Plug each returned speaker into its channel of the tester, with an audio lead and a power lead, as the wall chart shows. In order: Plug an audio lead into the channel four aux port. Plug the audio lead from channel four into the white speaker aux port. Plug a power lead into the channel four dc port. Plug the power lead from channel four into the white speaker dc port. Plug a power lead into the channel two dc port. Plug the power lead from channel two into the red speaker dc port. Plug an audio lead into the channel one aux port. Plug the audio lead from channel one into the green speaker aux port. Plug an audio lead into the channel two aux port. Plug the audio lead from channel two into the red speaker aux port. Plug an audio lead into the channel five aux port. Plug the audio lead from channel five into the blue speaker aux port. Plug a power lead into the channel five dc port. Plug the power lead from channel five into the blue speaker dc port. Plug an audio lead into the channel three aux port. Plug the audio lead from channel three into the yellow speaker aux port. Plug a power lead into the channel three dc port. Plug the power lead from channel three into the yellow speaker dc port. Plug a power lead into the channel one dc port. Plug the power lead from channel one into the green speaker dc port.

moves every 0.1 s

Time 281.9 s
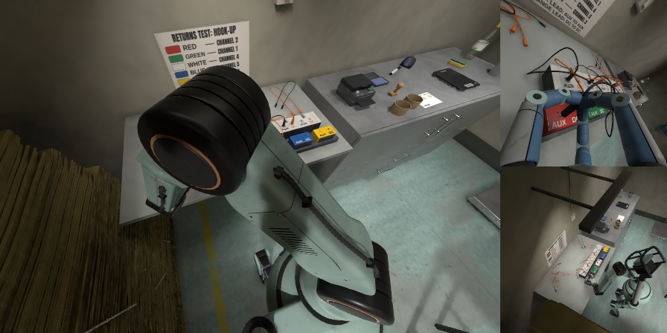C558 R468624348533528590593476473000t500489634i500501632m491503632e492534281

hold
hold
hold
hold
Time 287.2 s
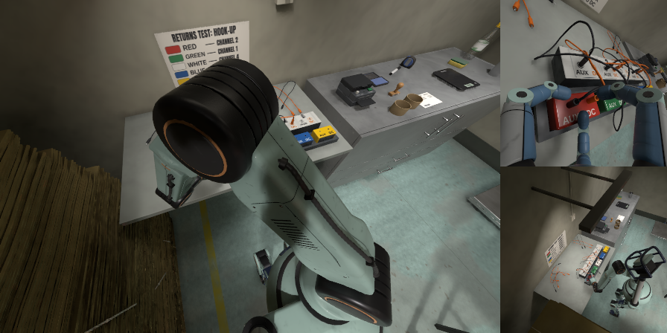C558 R471637350531547583595485473041t500472633i525515633m476514633e494534285

R500500501
hold
hold
R498494496
R496488491
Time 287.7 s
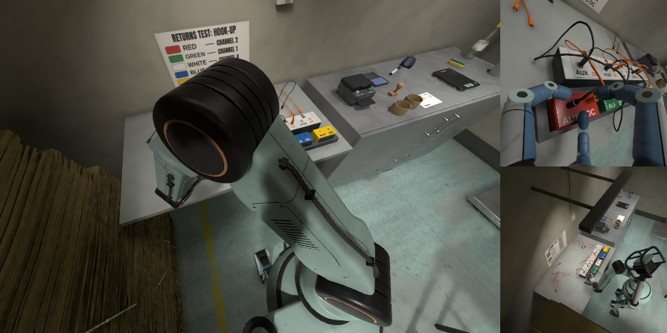C558 R470636350531547583595485473040t500472633i524514633m476514632e495533284

R495481487
R495476486
R496467487
R497461490
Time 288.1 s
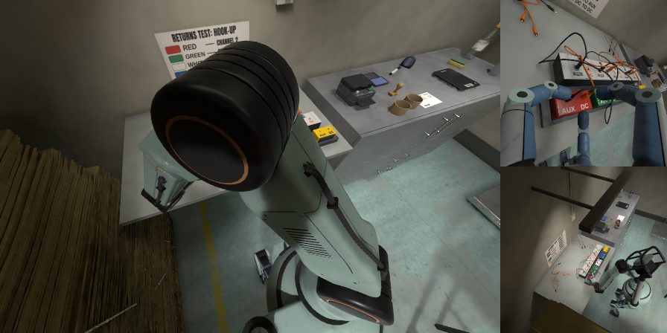C558 R468627345531547583595485473040t500472633i524514633m476514632e500527279

R498458494
R499460498
R499466500
R499474500
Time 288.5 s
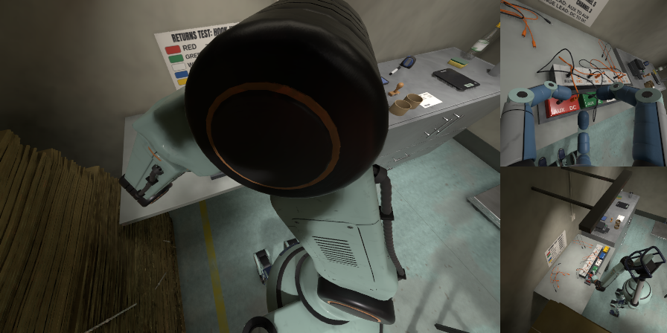C558 R468610342531547582595485473040t500472633i524514633m476514632e509519275

R500485500
hold
R500500501
hold
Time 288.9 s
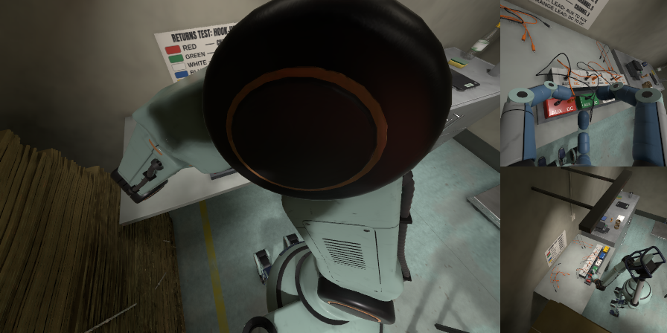C558 R468605342531547582595485473040t500472633i524514633m476514632e511518274

R500500500 B501500500
B504497500
B510491500
B517485500
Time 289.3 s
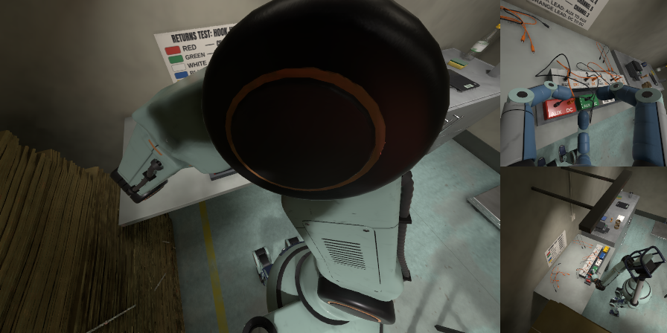C557 R468604343531547583595485473040t500472633i524514633m476514632e512518276

B523479500
B529474500
B533470499
B537467499
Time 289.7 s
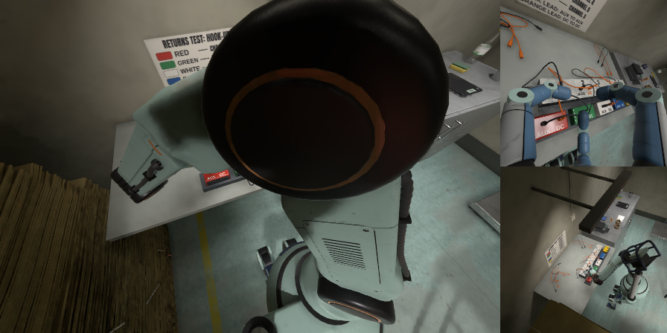C557 R468605342531547583595485473040t500472633i524514633m476514632e511518274

B539465500
B540464500
B539465499
B537467499
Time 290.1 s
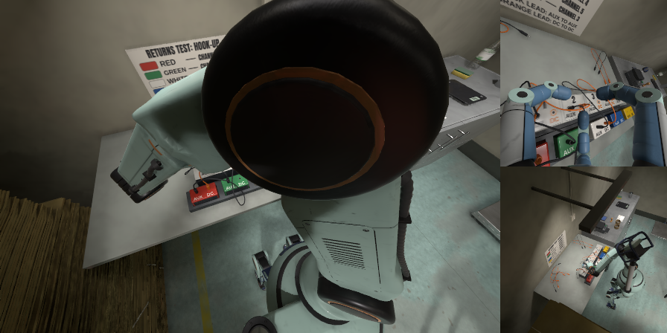C558 R468605342531547582595485473040t500472633i524514633m476514632e511518274

B533470500
B529474500
B524478500
B518484500
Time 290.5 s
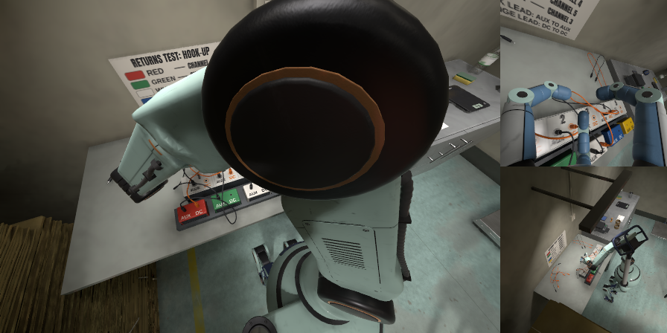C558 R468605342531547582595485473040t500472633i524514633m476514632e511518274

B512490500
hold
hold
hold
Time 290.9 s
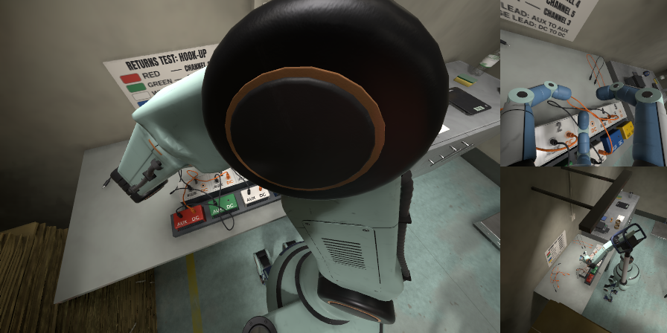C558 R468605342531547582595485473040t500472633i524514633m476514632e511518274

hold
hold
hold
hold
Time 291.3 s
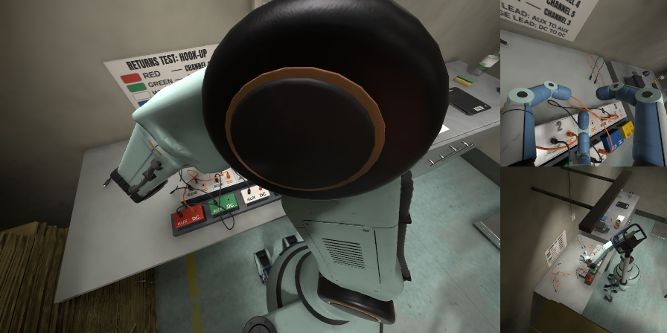C558 R468605342531547583595485473040t500472633i524514633m476514632e511518274

hold
R505500506499502501500
R510500513498505503500
R513499518497508505500
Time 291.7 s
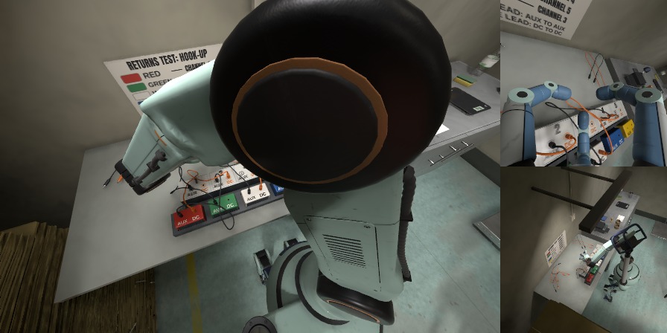C558 R470605345533549581594487470040t500472633i524514633m476514632e512518275

R514499520495510507500
R516499523494512509500
R518498525495513510500
R520498527495514510500
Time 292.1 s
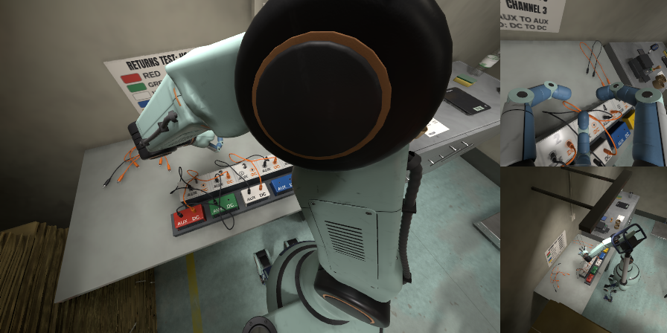C558 R478605355540561569588497452040t500472633i524514633m476514632e516518279

R521499528495514511500
R521500528495514511500
R522500528496514511500
R522500528497514512500
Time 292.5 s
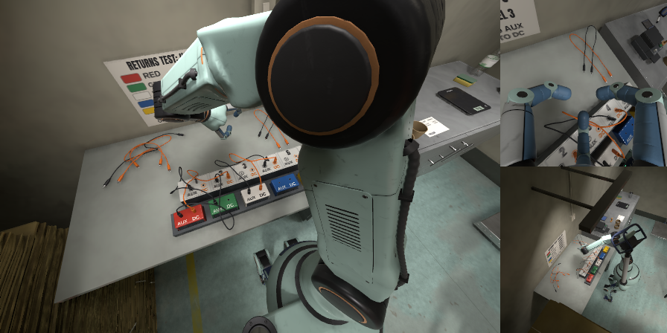C558 R488605367542572555575507435040t500472633i524514633m476514632e519518284

R523501530497514513500
R523502531497513512500
R524504530498513512500
R524507531498513513500
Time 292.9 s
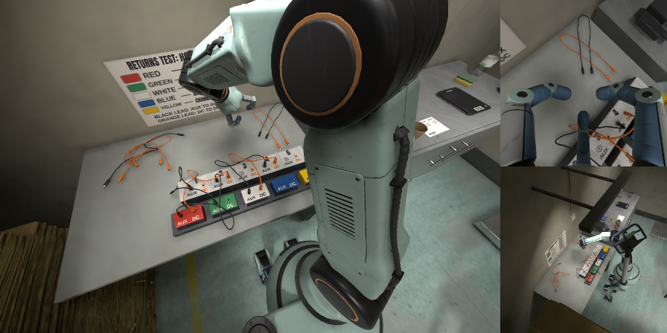C558 R498607380538581544558516420040t500472633i524514633m476514632e523520290

R525510531498514513500
R526514532498514513500
R525519531498513513500
R523527528497512513500
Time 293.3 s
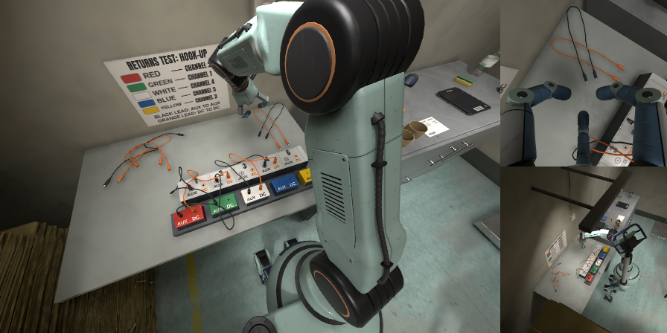C558 R507612391530589535539522411040t500472633i524514633m476514632e527524299

R520535525496512513500
R515541518496511512500
R511545512495510512500
R507543508495509511500
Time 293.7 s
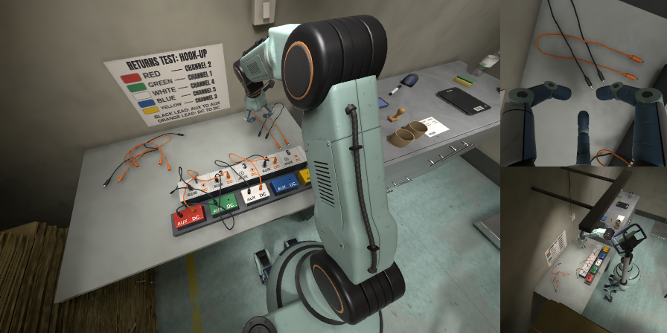C558 R513630399518595525519521404040t500472633i524514633m476514632e529532311

R505537506497507509500
R503530503498504506500
R502522501
R501512500
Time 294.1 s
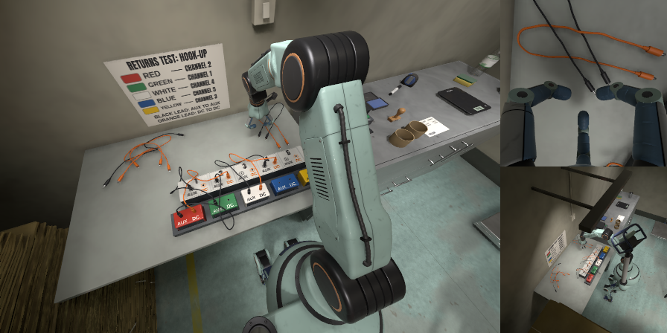C558 R515644401511597520511519402040t500472633i524514633m476514632e530538317

R500504500
hold
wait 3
R500500499
R500500498
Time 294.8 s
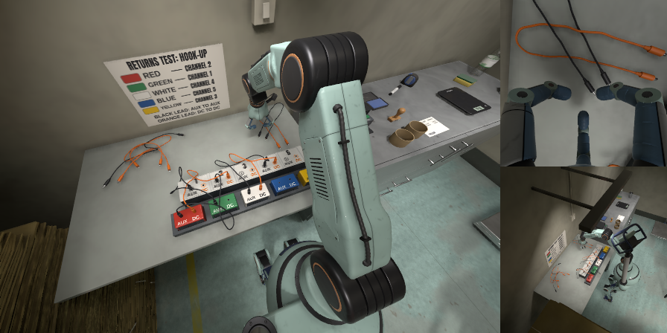C558 R515644401511597520511519402040t500472633i524514633m476514632e530539318

hold
hold
hold
R501507503t500506500i495497500m504498500
R503514506500500501500
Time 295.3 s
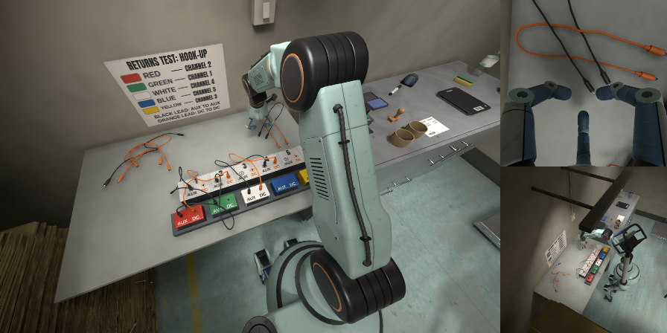C558 R515644401511597520511519402040t500472633i524514633m476514632e530539318

R504520508m504498500
R504523509500500501500t500503500i496497500m504498500
R503522508500500501500t500502500i497498500m504498500
R503521506t500500499i497498498m503499499
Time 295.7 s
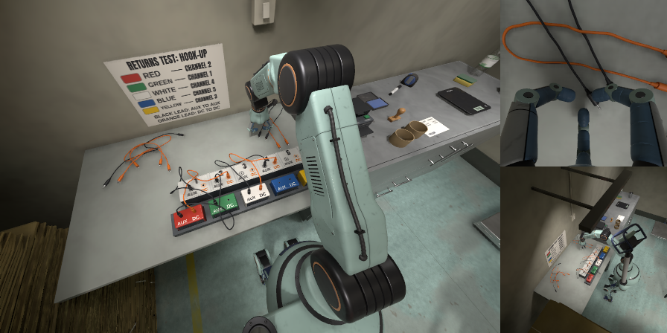C558 R516654404509598520511519402027t500478633i518510633m481511633e530545323

R503518504500500501500t500507495i488493492m511494493
R501515503t500502499i495498498m504498498
R500511501t500507496i490495494m510494494
R500508500t500498503i506504504m495503504
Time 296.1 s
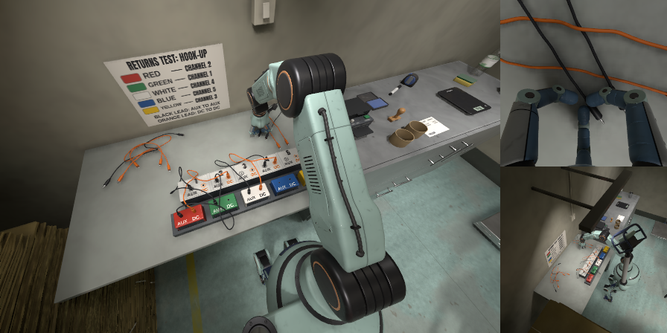C558 R517661406509598520510519402013t500483630i511506629m488507629e530549326

R500505499i507504504m494503504
Rt500496503i509506505m492506506
R500502500i505503503
Ri501501501m493505505
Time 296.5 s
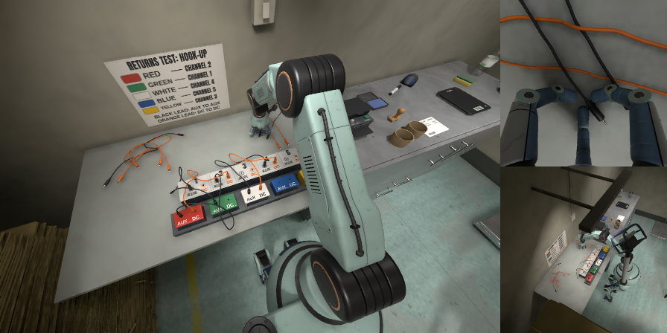C558 R517661406508598520510519402021t500480632i518510632m486508630e530550326

Rm493505505
Rm493505505
R500504499m492506505
R499505499i500499500m492506506
